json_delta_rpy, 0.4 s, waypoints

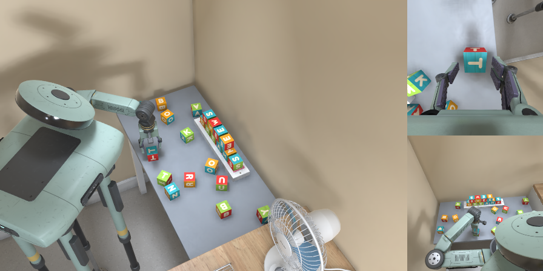R 515 -70 78, 0 1 -100, -58 81 0, 68. Camera -559 -819 1620, 60 27 -75, 39 -92 -1

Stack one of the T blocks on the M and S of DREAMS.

{"arm": {"position": {"x": -0.4, "y": -1.4, "z": -48.9}, "rotation": {"roll": -0.5, "pitch": 0.2, "yaw": -0.5}}}
